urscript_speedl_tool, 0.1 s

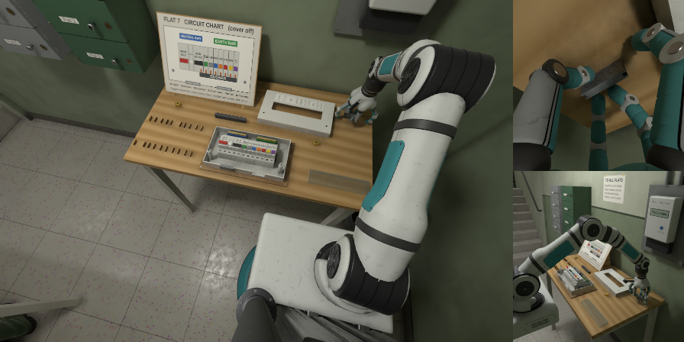R 419 736 635, 3 99 12, 24 -13 96, 24, tips 0 -21 147, 62 -20 146, 11 16 147, -12 16 147, -62 -20 146. Base. Camera 760, 0 90 44, 100 0 0

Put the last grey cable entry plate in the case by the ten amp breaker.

speedl(in_tool([0.000, 0.000, 0.000, 0.00, 0.00, 0.00]), a=5)
rq_move(230)
set_thumb([0.000, 0.106, 0.005])
set_index([0.000, 0.000, 0.000])
set_middle([-0.031, -0.050, 0.000])
set_ring([0.037, -0.047, 0.005])
set_little([0.000, 0.000, 0.000])
set_base([0.000, 0.000, 0.00])
